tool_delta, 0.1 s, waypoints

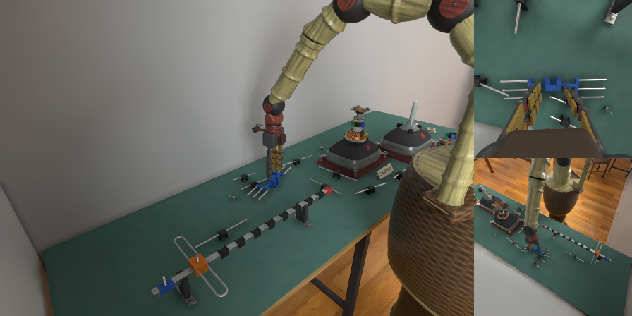R 120 595 1016, 0 100 1, -55 1 -84, 54. Base. Camera 1432, -2 47 88, 100 5 0

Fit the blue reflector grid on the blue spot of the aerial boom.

R499500517500500500500 B501499500
